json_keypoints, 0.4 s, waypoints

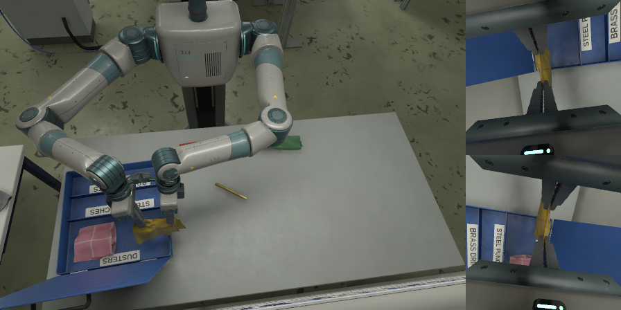R 700 -244 1109, 30 12 -95, 95 6 31, 3. L 697 -151 1109, 31 -12 -94, -95 -5 -31, 4. Base. Camera 953 -10 2045, -45 9 -89, 12 99 4
{"right": {"points": [664.5, -259.0, 1222.8, 689.1, -244.8, 1105.6, 711.3, -243.5, 1112.8]}, "left": {"points": [659.4, -136.7, 1221.9, 685.6, -151.9, 1105.1, 708.4, -150.6, 1112.6]}, "base": [0.0, 0.0, 0.000]}

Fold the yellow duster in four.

{"right": {"points": [664.3, -261.2, 1222.6, 690.6, -246.8, 1106.0, 709.6, -245.7, 1112.1]}, "left": {"points": [659.5, -138.1, 1221.6, 688.0, -152.3, 1105.5, 706.9, -151.2, 1111.7]}, "base": [-0.1, -80.6, -0.011]}
